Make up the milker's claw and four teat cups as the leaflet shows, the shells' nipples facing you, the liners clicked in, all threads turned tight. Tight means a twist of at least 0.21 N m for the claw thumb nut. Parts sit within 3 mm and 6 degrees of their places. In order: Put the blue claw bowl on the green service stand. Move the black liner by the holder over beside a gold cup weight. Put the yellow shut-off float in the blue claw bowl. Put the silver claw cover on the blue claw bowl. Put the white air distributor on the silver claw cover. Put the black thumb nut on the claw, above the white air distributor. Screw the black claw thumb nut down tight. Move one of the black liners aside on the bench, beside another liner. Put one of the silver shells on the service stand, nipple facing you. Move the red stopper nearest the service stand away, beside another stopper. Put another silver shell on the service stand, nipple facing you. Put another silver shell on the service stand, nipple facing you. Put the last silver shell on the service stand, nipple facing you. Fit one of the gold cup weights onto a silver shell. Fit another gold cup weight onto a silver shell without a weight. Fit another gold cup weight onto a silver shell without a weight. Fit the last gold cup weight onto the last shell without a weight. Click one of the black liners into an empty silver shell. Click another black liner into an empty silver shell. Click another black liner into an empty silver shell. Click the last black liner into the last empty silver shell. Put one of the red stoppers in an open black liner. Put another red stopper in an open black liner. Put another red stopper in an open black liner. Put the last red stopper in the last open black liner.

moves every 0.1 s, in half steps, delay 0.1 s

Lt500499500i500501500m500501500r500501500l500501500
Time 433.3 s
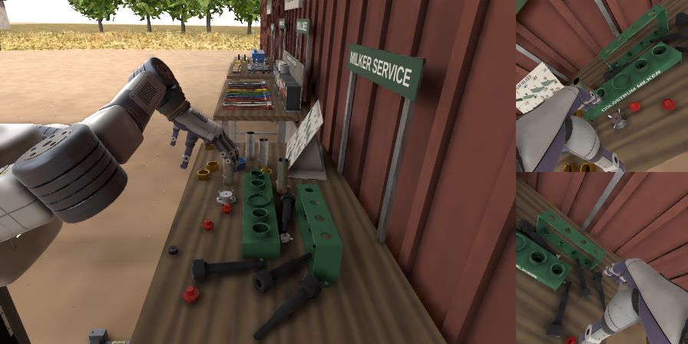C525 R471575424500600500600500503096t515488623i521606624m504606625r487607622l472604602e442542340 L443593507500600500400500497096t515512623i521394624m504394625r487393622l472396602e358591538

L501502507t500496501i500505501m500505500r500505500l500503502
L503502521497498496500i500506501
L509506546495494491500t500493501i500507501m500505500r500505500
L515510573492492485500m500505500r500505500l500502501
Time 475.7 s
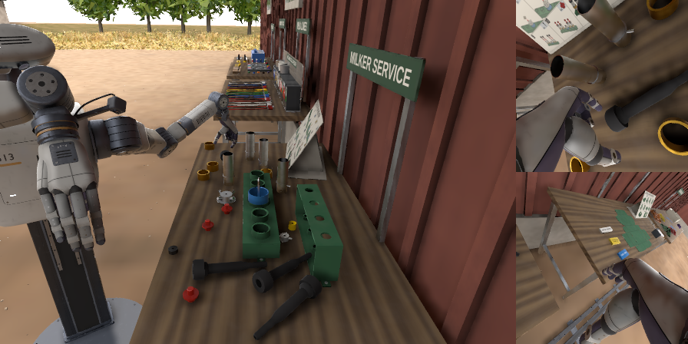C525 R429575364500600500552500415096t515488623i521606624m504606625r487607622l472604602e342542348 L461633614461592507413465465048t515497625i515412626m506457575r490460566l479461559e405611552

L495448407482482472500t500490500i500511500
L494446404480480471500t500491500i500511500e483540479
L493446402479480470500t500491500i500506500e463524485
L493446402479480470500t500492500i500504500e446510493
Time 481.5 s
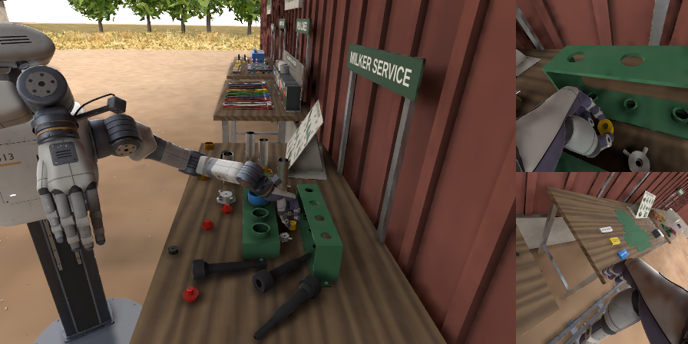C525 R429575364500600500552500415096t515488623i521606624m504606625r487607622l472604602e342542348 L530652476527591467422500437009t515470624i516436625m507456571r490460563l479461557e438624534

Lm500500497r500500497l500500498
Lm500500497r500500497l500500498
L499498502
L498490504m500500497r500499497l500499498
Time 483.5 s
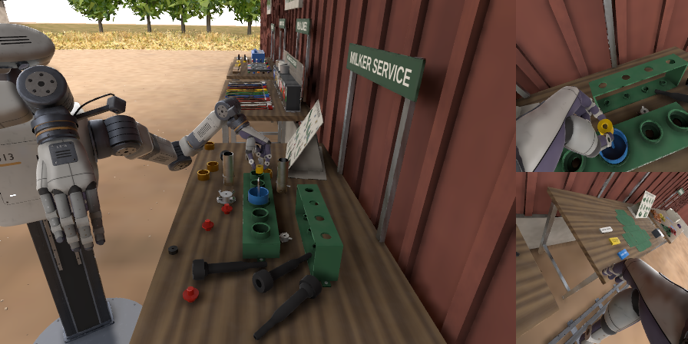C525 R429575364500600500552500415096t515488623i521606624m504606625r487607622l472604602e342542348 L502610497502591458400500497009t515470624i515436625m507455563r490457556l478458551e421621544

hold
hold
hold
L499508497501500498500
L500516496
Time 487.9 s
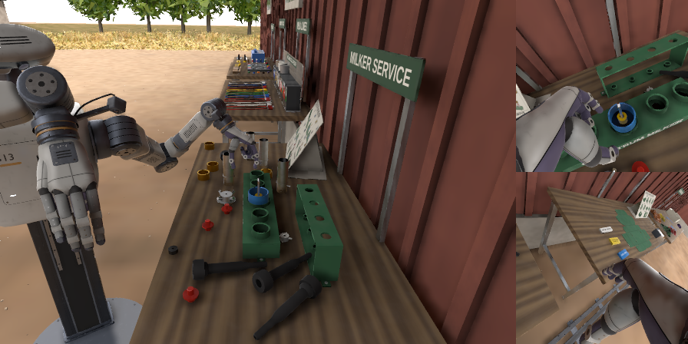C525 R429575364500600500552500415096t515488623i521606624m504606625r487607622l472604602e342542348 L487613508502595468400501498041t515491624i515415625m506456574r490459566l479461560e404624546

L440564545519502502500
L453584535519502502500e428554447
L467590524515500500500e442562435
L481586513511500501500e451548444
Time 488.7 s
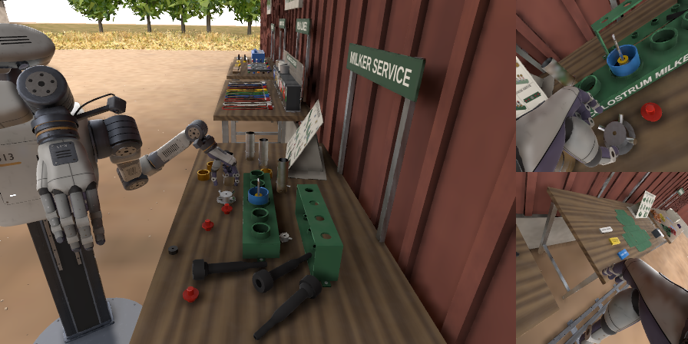C525 R429575364500600500552500415096t515488623i521606624m504606625r487607622l472604602e342542348 L471639521500599486400500499041t515492624i515415625m506456574r490459566l479461560e379637531

hold
L500500500
hold
L500502500
L500512500
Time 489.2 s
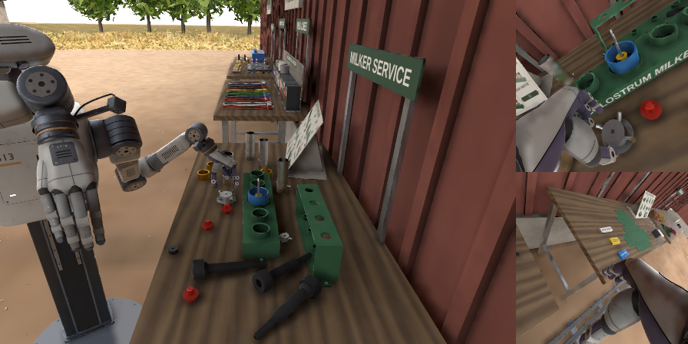C525 R429575364500600500552500415096t515488623i521606624m504606625r487607622l472604602e342542348 L471640521500599486400500499041t515492624i515415625m506456574r490459566l479461560e378637530

L500524500
L500536500
L500542500
L501538498
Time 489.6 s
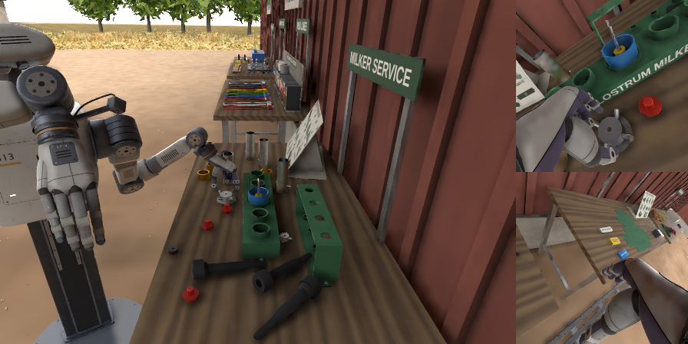C525 R429575364500600500552500415096t515488623i521606624m504606625r487607622l472604602e342542348 L471646521500599486400500499041t515492624i515415625m506456574r490459566l479461560e376639528

L500528500
L500516500
hold
hold
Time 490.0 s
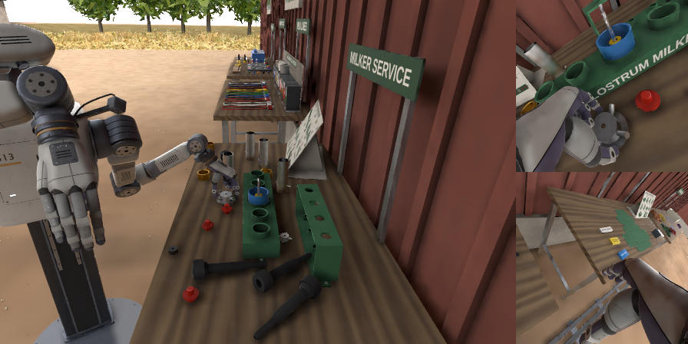C525 R429575364500600500552500415096t515488623i521606624m504606625r487607622l472604602e342542348 L471651521500599486400500499041t515492624i515415625m506456574r490459566l479461560e374640525

Lt500494501i500505500
hold
Li500505500
Lt500497500i500505500
Lt500498500i500505500
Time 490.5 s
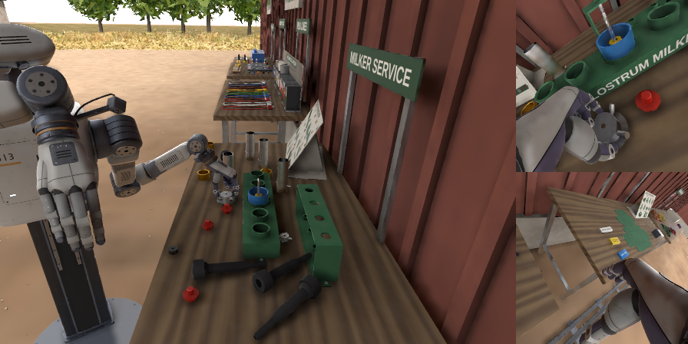C525 R429575364500600500552500415096t515488623i521606624m504606625r487607622l472604602e342542348 L471651521500599486400500499033t515486625i515420625m506456574r490459566l479461560e374640525

Lt500497500i500505500
Lt500496500i500501500
Lt501500500
Lt501490498i501511498m500500499r500500499l500500499
Lt502480496i503522495m500500497r500500497l501500497
Lt502471493i503529492
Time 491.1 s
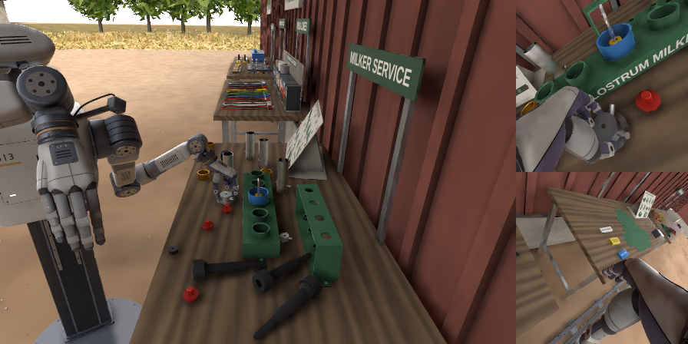C525 R429575364500600500552500415096t515488623i521606624m504606625r487607622l472604602e342542348 L471651521500599486400500499028t515483624i515425625m506456574r490459565l478461559e374640525

Li503528492m500500497r500500497l501499497
Lt502471492i503529491m500500497r500500497l501500497
Li504528492m500500497l501500498
Lm500500497r500500497l500500498
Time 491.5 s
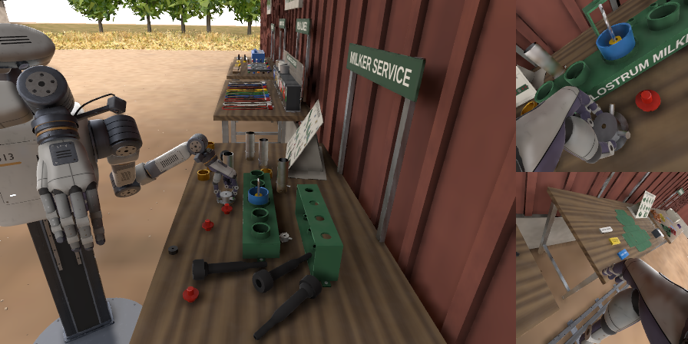C525 R429575364500600500552500415096t515488623i521606624m504606625r487607622l472604602e342542348 L471651521500599486400500499026t515482624i514426625m506456569r490460561l479461555e374640525

hold
L500492500t501475494i504525493m500500497r500499497l500500498
L500482500t500484497i503517497m500500497l500499498
L500460500t500488498i503514498m500500497r500499498l500499498
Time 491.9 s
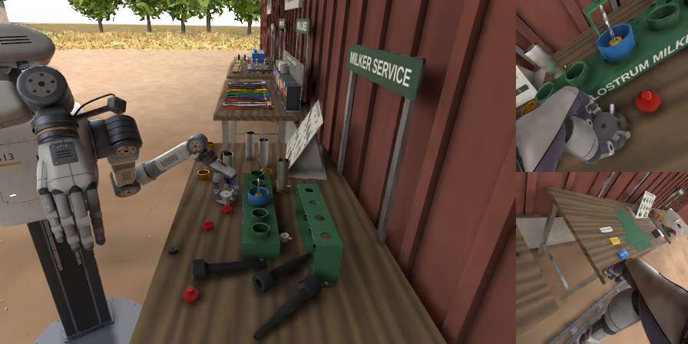C525 R429575364500600500552500415096t515488623i521606624m504606625r487607622l472604602e342542348 L471650521500599486400500499026t515482624i514426625m506456566r490459558l479460553e374640525

L501434498m500499497r499499498
L508412493t501486498i502516497l500499499
L518400484t501482497i502518496r499499499e570468557
L532400475t501479496i502521495r500499499l500499499
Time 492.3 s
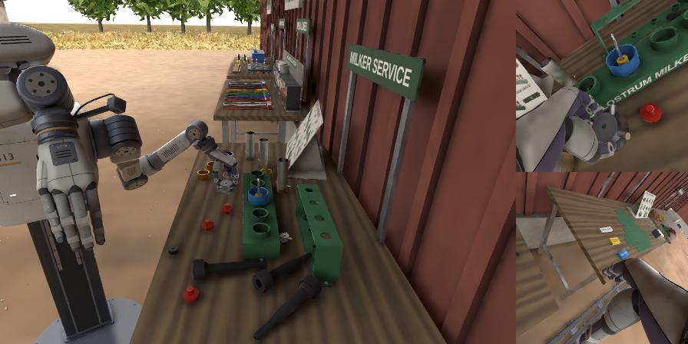C525 R429575364500600500552500415096t515488623i521606624m504606625r487607622l472604602e342542348 L472636520500599486400500499028t514483624i515426625m506455563r490458556l478459551e379636532

L542400467500498500500t502476495i503523494
L552410460t502473494i503526493
L562424452500498500500t503470492i504528491
L573438443499498502500
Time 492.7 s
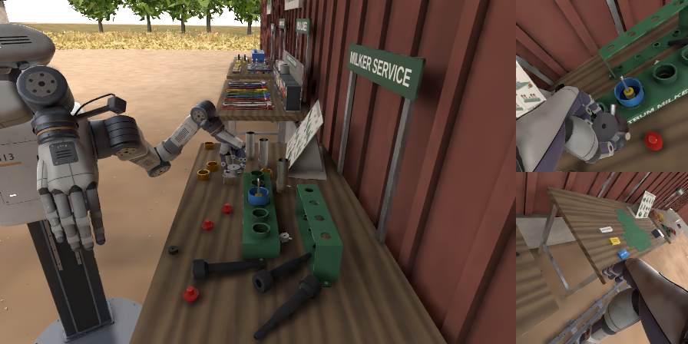C525 R429575364500600500552500415096t515488623i521606624m504606625r487607622l472604602e342542348 L481617513500599487400500498027t514482624i515426625m506455563r490457556l478458551e399627543

L580450438
L579466440500498500500
L570484444
L550502459501498498500
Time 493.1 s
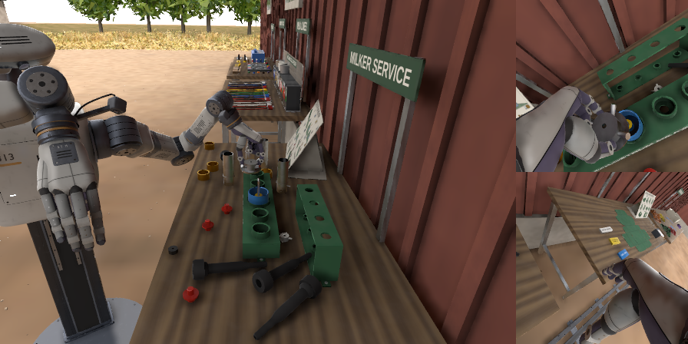C525 R429575364500600500552500415096t515488623i521606624m504606625r487607622l472604602e342542348 L497608501500599486400499497026t514482624i515426625m506455563r490457556l478458551e423616546

L527516480
L509520495
hold
L498502499498500499500
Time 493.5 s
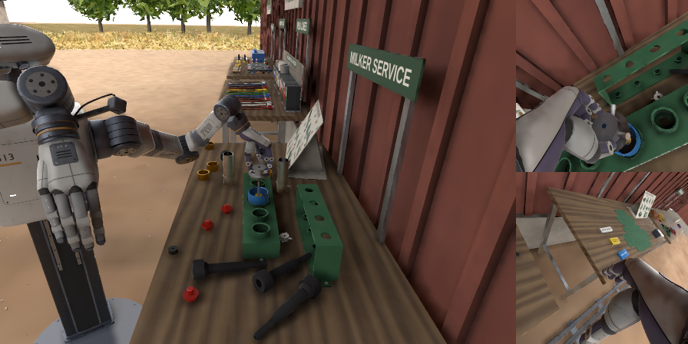C525 R429575364500600500552500415096t515488623i521606624m504606625r487607622l472604602e342542348 L502611497500599487400500496026t514482624i515426625m506455563r490457556l478458551e429614545

hold
hold
L499506502500496500500
L499516502500494500500
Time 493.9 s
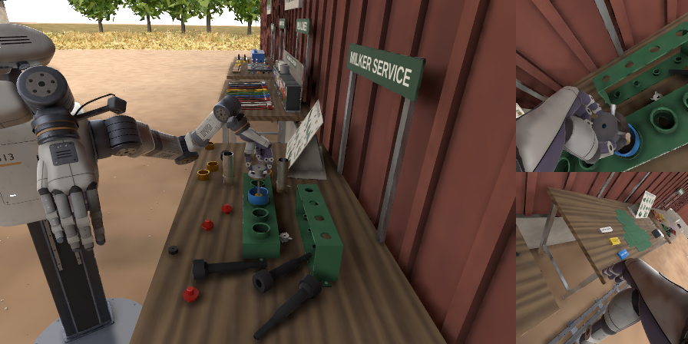C525 R429575364500600500552500415096t515488623i521606624m504606625r487607622l472604602e342542348 L502611497500599486400500496026t514482624i515426625m506455563r490457556l478458551e428615545

L499524502500494500500
L500532500
L500544500
L500552500e466518502
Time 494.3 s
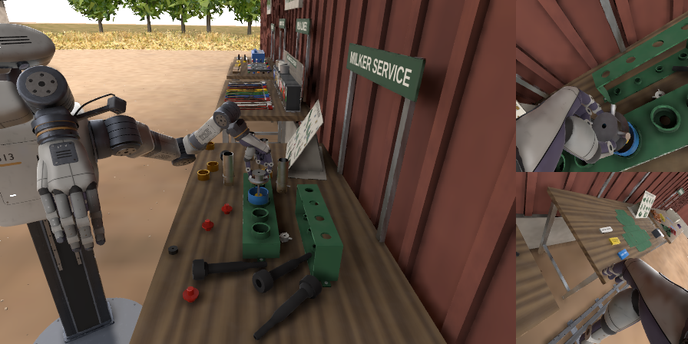C525 R429575364500600500552500415096t515488623i521606624m504606625r487607622l472604602e342542348 L502617497501599486400500492026t514482624i515426625m506455563r490457556l478458551e426617545

L500548500t504471492e471514502
L500536500
L500524500
L500520500
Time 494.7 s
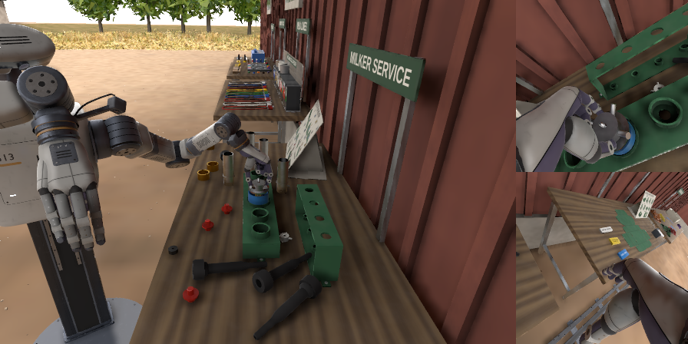C525 R429575364500600500552500415096t515488623i521606624m504606625r487607622l472604602e342542348 L502626497501599486400500492026t515482624i515426625m506455563r490457556l478458551e420620545

hold
L498504499
hold
hold
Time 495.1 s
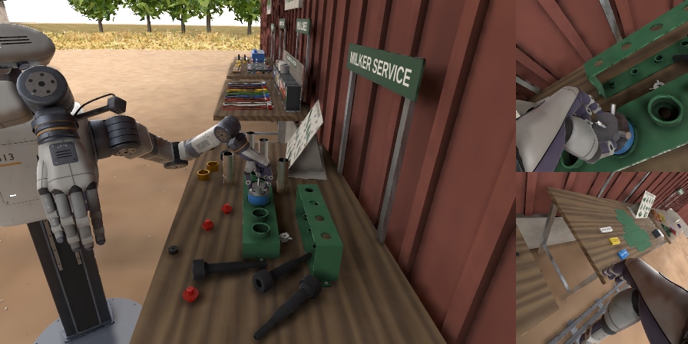C525 R429575364500600500552500415096t515488623i521606624m504606625r487607622l472604602e342542348 L502628497501599486400500492026t515482624i515426625m506455563r490457556l478458551e419621545

hold
Lt501485497i501515497
Lt500499500i500501500
Lt500502500i500498500
Lt500504500i500496500
Lt500508500i500492500m500501503r500501502l500501501
Li500492500m500501507r500502506l501503503
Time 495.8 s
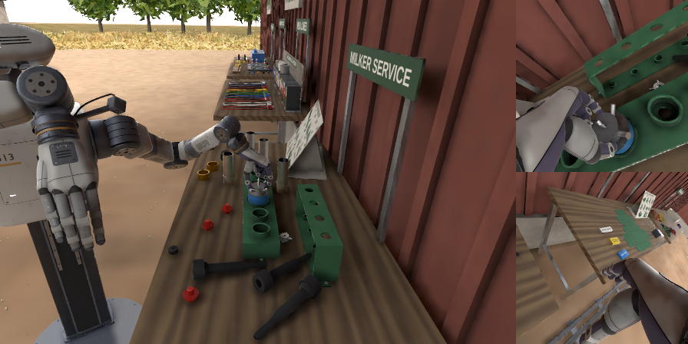C525 R429575364500600500552500415096t515488623i521606624m504606625r487607622l472604602e342542348 L502628497501599486400500492031t515485624i515423625m506455563r490457556l478458551e418621545

Lt500503500i500495500m500502507r500501505l501502505
Lt500499500i500499500m500501507r500501503
Lm500500505r500500502l500500502
Lr500500502l500499503
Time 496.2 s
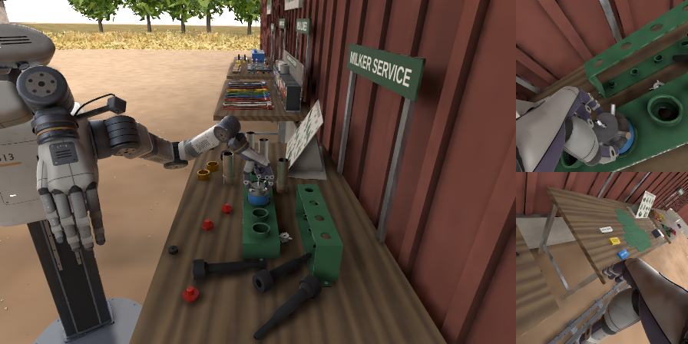C525 R429575364500600500552500415096t515488623i521606624m504606625r487607622l472604602e342542348 L502628497501599486400500492039t515491624i515416625m506457570r490459561l479461555e419621545

Lm500499502r500500502
Lr500500502l500500503
Lr500500502
L500498500r500500502
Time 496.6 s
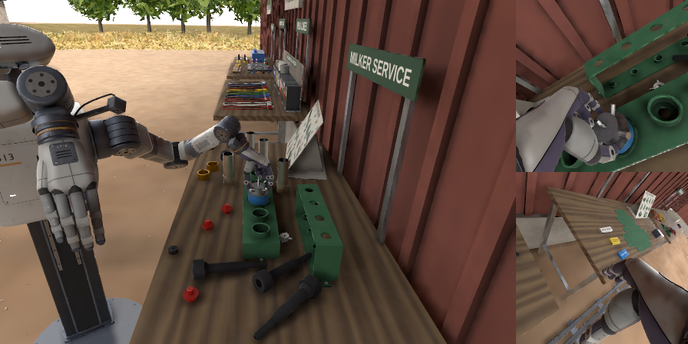C525 R429575364500600500552500415096t515488623i521606624m504606625r487607622l472604602e342542348 L502628497501599486400500492038t515490624i515417625m506456574r490459564l478460558e419621545

L500488500r500500502
L500474500t500496500i500505500l501500501
L501448498500502500500
L504432495501506498500t500496500i500505500
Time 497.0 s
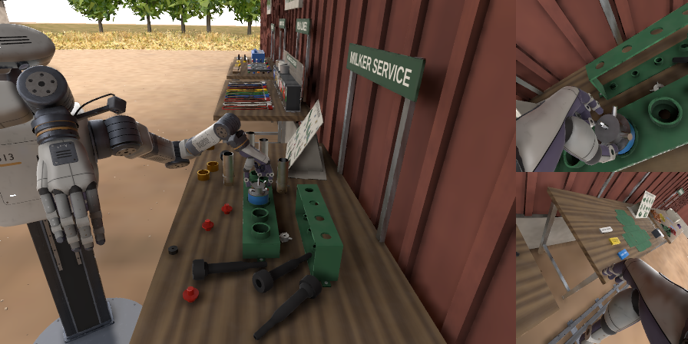C525 R429575364500600500552500415096t515488623i521606624m504606625r487607622l472604602e342542348 L502624497501599486400500492035t515488625i515419625m506456574r490459566l479461559e420620545

L514450475504524495500t500496500i500505500
L524482458507544494500
L532504446508554493500t500496500e536502484
L532512445509556491500t501494499i501507499l500500499e537510477
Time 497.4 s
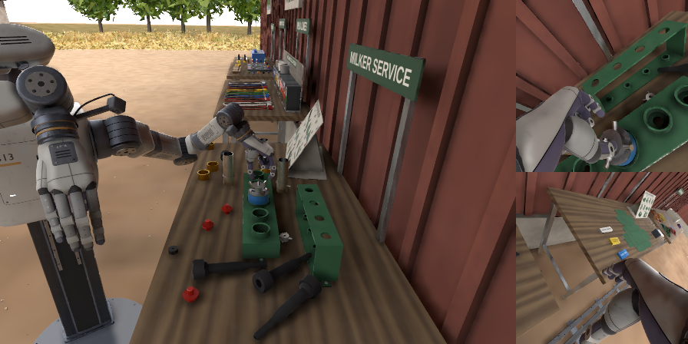C525 R429575364500600500552500415096t515488623i521606624m504606625r487607622l472604602e342542348 L505616491501599489401502513028t515484625i515425626m506456574r490459566l479461560e428616545

L531514444509556491500t500498500i500501500l500501500
L530514445511556492500i500499500
L530514445511556492500
L529516447509556491500
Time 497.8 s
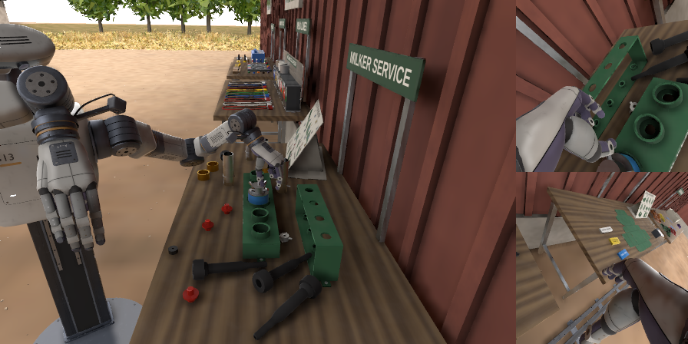C525 R429575364500600500552500415096t515488623i521606624m504606625r487607622l472604602e342542348 L512619480504600495414506551025t515481624i515426625m506456574r490459566l479461560e436616541

L528520449509556491500
L526526453509556491500l500499500
L524532458509556491500
L520538461509556491500
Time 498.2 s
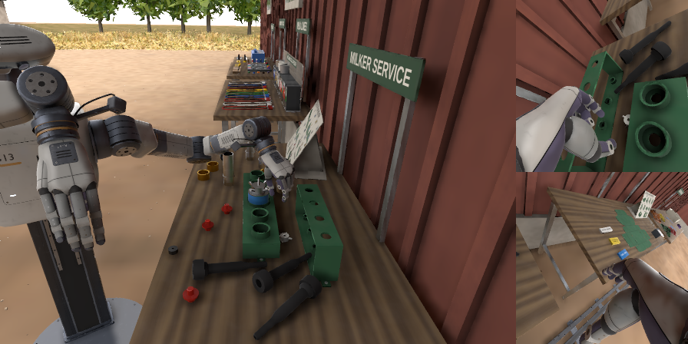C525 R429575364500600500552500415096t515488623i521606624m504606625r487607622l472604602e342542348 L517624470509600500441505581025t515481624i515425625m506456574r490459566l479461560e444612539

L519544465509556491500
L518550466509556491500e531480486
L515560472508550493500e526482488
L512564479507540494500
